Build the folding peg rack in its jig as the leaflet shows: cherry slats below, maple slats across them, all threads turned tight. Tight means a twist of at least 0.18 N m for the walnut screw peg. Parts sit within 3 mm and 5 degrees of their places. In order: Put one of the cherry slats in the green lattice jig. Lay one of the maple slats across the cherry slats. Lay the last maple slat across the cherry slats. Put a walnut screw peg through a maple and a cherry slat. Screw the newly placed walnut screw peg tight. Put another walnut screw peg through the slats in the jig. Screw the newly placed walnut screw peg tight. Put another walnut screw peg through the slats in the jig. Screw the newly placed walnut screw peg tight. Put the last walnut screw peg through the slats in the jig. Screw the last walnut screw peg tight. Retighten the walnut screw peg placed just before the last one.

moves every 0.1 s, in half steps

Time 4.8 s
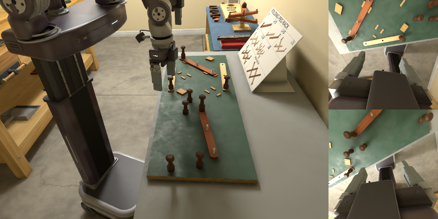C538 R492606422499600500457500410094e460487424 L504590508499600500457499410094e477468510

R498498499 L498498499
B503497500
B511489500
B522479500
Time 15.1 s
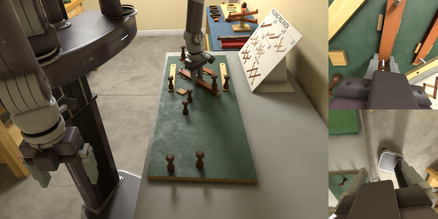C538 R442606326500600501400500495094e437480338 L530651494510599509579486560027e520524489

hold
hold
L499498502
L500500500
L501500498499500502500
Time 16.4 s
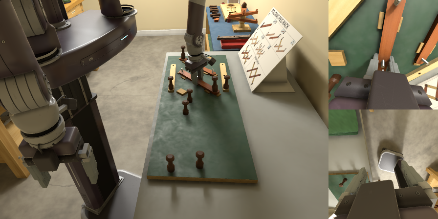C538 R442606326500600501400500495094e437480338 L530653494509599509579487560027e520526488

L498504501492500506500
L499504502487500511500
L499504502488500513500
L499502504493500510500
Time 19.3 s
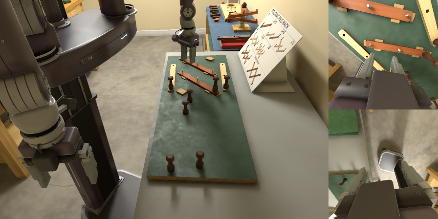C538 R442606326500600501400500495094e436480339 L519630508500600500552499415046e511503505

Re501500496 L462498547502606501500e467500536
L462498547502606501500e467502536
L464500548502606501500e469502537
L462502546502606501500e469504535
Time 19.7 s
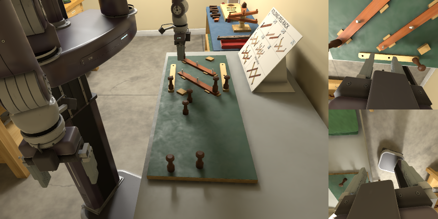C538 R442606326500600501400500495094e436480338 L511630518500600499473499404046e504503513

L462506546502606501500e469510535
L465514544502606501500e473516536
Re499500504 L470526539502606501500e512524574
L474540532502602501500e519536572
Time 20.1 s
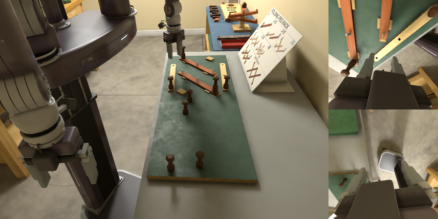C538 R442606326500600501400500495094e436480339 L504634527499600498411498454046e499507524

Re505498491 L481556524505594497500e472556505
Re505496491 L487558515505574495500e513556543
L491548502502538499500e534546555
Re499502502 L496538499505510495500e527536539
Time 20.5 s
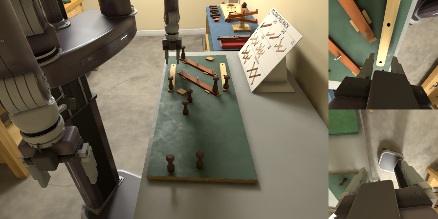C538 R442606326500600501400500495094e436480338 L501644531497600497400497506046e499519529

Re499500502 L500518500e516516525
Le511502526
Le505500520
Le501500517
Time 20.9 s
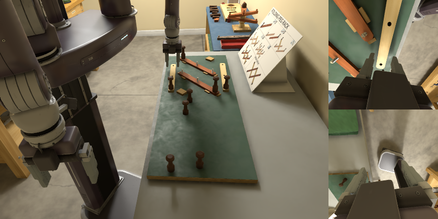C538 R442606326500600501400500495094e436480339 L501648531497600500400497507046e501521530

Le501500517
Le501500517
L498498499500500500500
hold
L498502499
L501506498
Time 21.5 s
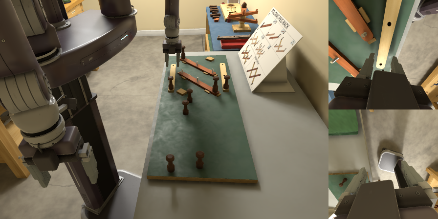C538 R442606326500600501400500495094e436480339 L501648531497600500400497507046e501521530

L501512496
L501522496
Re501500498 L499526498e494528492
L498520499e493522494
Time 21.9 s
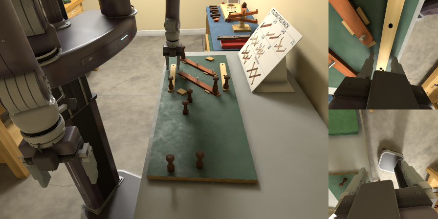C538 R442606326500600501400500495094e436480338 L501653531497600500400497507046e501525529

Re500500500 L498510499e495512495
hold
hold
hold
hold
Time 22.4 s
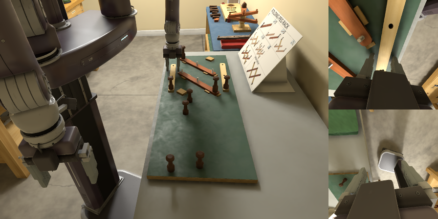C538 R442606326500600501400500495094e436480338 L501655531497600500400497507046e500527528

hold
L499500498
hold
hold
L499498498500500500460
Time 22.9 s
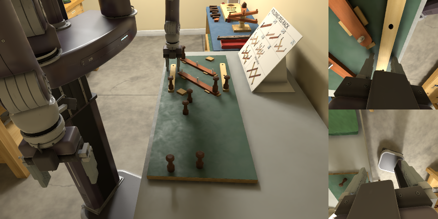C538 R442606326500600501400500495094e436480338 L501655530497600500400497507046e500527528

L498498499500500500460
L498498499500500500460
hold
hold
L498484499
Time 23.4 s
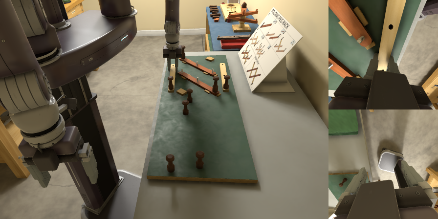C538 R442606326500600501400500495094e436480338 L501655530497600500400497507027e500527528

L501466498
L508448494498490499500
L515438490498478499500
L517452490498458499500
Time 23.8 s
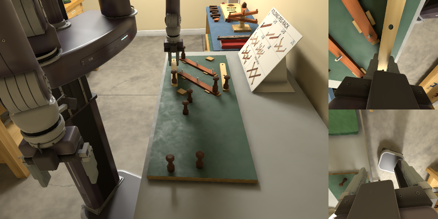C538 R442606326500600500400500495094e436480338 L503646530497600500400497501027e501517526

L517476492496438499500
L515488492496426499500
L515492492500424500500
L517492492502426501500
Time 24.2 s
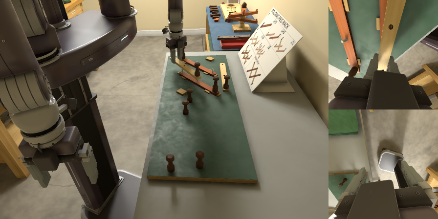C538 R442606326500600501400500495094e436480338 L506641528498600498411498454027e502514524

L517494492500426500500
L517496492500426500500
L515498490500426500500
L517498492501426498500
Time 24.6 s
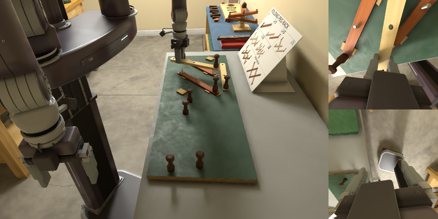C538 R442606326500600501400500495094e436480338 L511640526498600499458498409027e506513522

L517498492501426498500
L517498492500426500500
L517498492500426500500
L517498492501428498500
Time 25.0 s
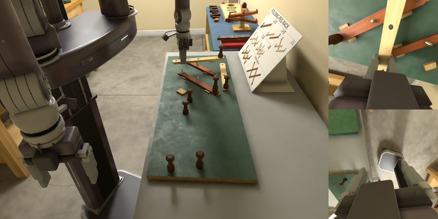C538 R442606326500600501400500495094e436480338 L515640524499600499515499401027e509513520

L517500492501428498500
L516506494501432498500
L514514494501438498500
L509518496501460498500
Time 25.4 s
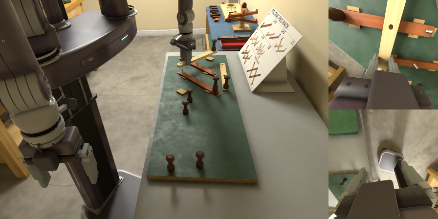C538 R442606326500600501400500495094e436480338 L518642523499600500563500422027e512515518

L502520499
L500512500498498499500
hold
hold
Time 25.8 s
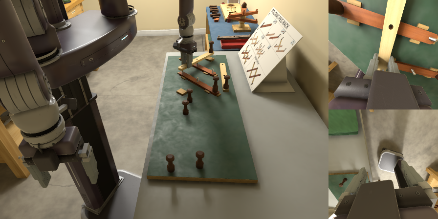C538 R442606326500600501400500495094e436480338 L519645522499600499568499427027e512518519

L498498499502500499500
hold
hold
hold
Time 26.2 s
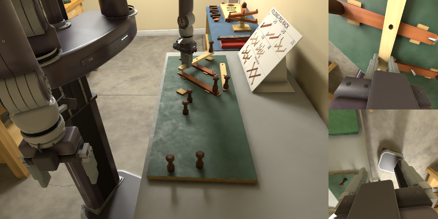C538 R442606326500600501400500495094e436480338 L519645522500600500568500427027e512518518

hold
L499498502
L501498502498500499500
L501498502496500499500
hold
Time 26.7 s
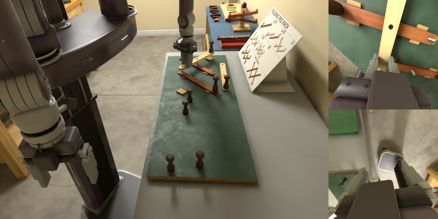C538 R442606326500600501400500495094e436480338 L519645522500600498568499427027e513518519

L499502502
L498506501
L498508499
L500508500
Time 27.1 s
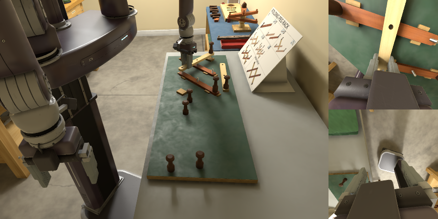C538 R442606326500600501400500495094e436480338 L519647523500600498568498427027e512520520

L500508500
L499508502
L499508502
L500508500
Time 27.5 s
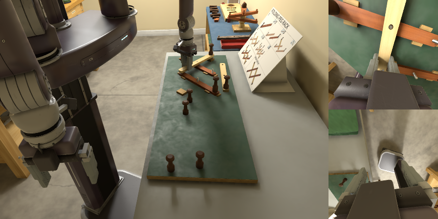C538 R442606326500600501400500495094e436480338 L519649523500600498568498427027e513522520

L500508500
L498508499
L498506499
L499502502
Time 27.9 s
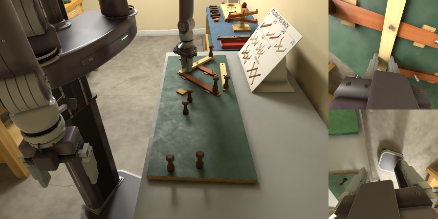C538 R442606326500600501400500495094e436480338 L519651523500600498568498427027e512524520

hold
hold
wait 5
Le509500507
Le510500509
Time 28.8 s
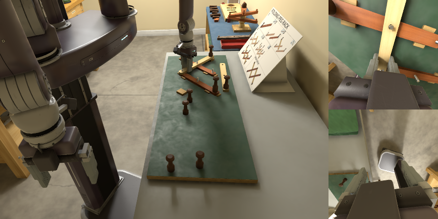C538 R442606326500600501400500495094e436480338 L519652523500600498568498427027e513524520

Le513500512
Le517498515
L501500504502500501519e502500501
L499500504504500501500
L498490499504498501500e493492488
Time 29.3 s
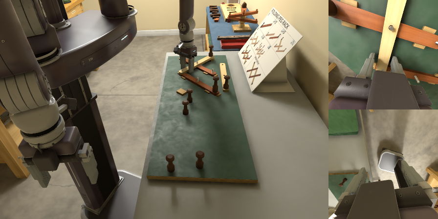C538 R442606326500600501400500495094e436480338 L519652523499600499568500427046e513525519

L497472497e490474485
Re500500500 L503446497499494502500e493450488
Re499500504 L517416499499484502500e495424482
L544412498499474502500
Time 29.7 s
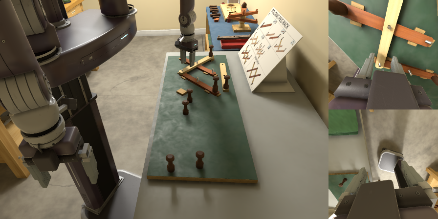C538 R442606326500600501400500495094e436480339 L521640523500600501572501431046e513513517

Re500500500 L578430495498464501500e506454456
L607458489496456501500
L629472484491452502500
L652484476488446497500
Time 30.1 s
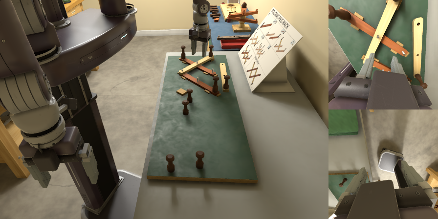C538 R442606326500600500400500495094e436480339 L535632524498600504586504448046e520507511

L633510479495454496500e533558464
Re501500498 L600538493501460498500
L569570497501464498500
L539578501501476498500
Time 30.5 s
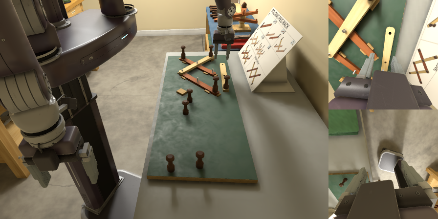C538 R442606326500600500400500495094e436480339 L564639519499600499599501484046e527524505

Re501504498 L511564499501488498500e490582491
L500536500e502536499
Le502512501
Le500500500
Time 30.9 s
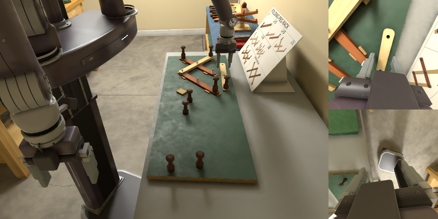C538 R442606326500600500400500495094e436480339 L565648519499600499599501489046e528534504

Le500500500
Le500502500
Le500502500
Le500502500
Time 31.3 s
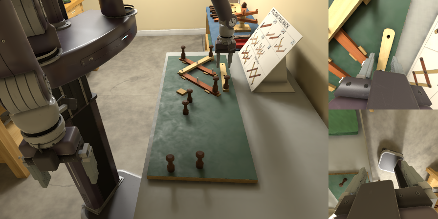C538 R442606326500600501400500495094e436480339 L565648519499600499599501489046e528534504

Le502500501
Le500502500
L498498499e500500500
hold
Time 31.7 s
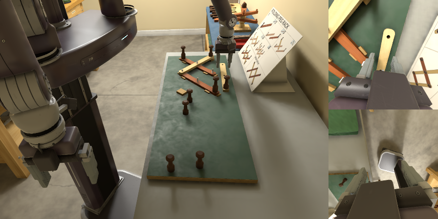C538 R442606326500600501400500495094e436480339 L565648519499600499599501489046e528534504

hold
L500504500
L501510498
L499520498500502500500
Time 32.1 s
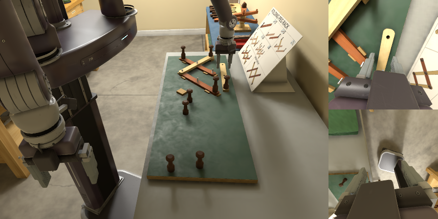C538 R442606326500600501400500495094e436480339 L566650519499600499599501489046e528535504

L501526498
L499524498
L498514499
L498506499
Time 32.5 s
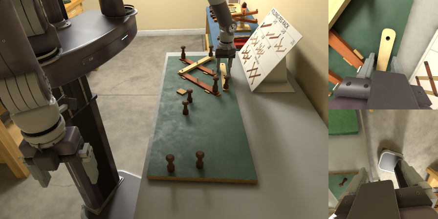C538 R442606326500600501400500495094e436480339 L566655519499600499599501488046e528541504

hold
hold
hold
hold
L498498499500500500460
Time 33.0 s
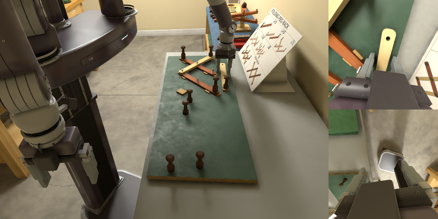C538 R442606326500600501400500495094e436480339 L566655519499600499599501488046e528541504

L498498499500500500460
L498498499501500498462
hold
L498494501500500500500
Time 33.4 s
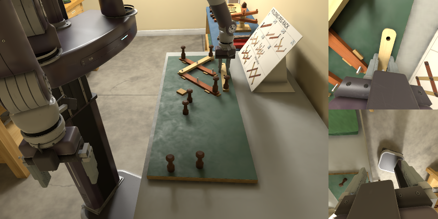C538 R442606326500600501400500495094e436480339 L566655519500600499599500488027e528541504

L498482501
L498462499
L496434499
L494408498
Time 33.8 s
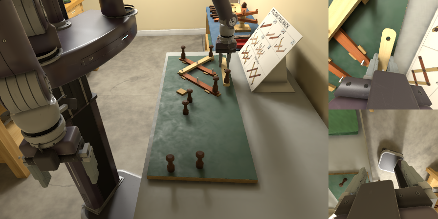C538 R442606326500600501400500495094e436480339 L566645519500600500599500488027e528532504

L489396495499506502500
L480400488499514502500
L452430470499536502500
L424462454499558502500
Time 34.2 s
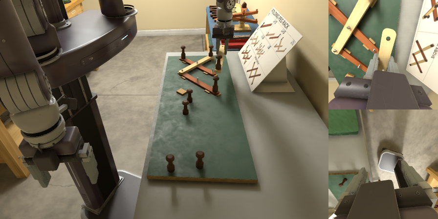C538 R442606326500600501400500495094e436480339 L559627514501600500595500468027e525511502

L411484446499566502500
L411502446499566502500
L428536455498554501500
L448568469497538503500
